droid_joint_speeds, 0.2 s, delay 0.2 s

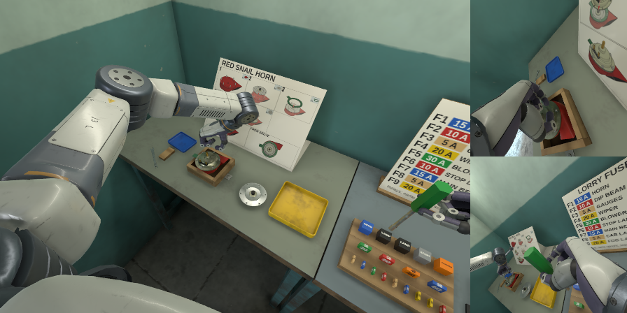R joints 55 87 -79 121 10 11 142, 474 -221 262, 8 95 -31, 100 -8 0, 11, tips 15 28 124, 15 64 125, 7 45 63, -10 43 56, -22 42 51. L joints 85 30 -114 68 73 -95 125, 593 329 72, -21 1 -98, -3 -100 0, 5, tips 17 -33 107, 18 -61 108, 7 -44 74, -10 -40 66, -22 -39 60. Torso joints 775. Base. Head 24 48. Camera 122 32 645, 61 27 -74, 41 -91 0

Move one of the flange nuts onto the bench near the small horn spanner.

[-0.01, 0.01, 0.00, 0.01, 0.02, 0.00, -0.02, 1.00, 0.000, 0.000, 0.000, 0.000, 0.000, 0.000, 0.000, 0.000, 0.000, 0.000, 0.000, 0.000, 0.000, 0.000, 0.000, -0.09, -0.03, 0.00, -0.10, -0.04, 0.07, -0.02, 0.95, 0.000, 0.000, 0.000, 0.000, 0.000, 0.000, 0.000, 0.000, 0.000, 0.000, 0.000, 0.000, 0.000, 0.000, 0.000, 0.000, 0.000, 0.000, 0.00, 0.00, 0.00]
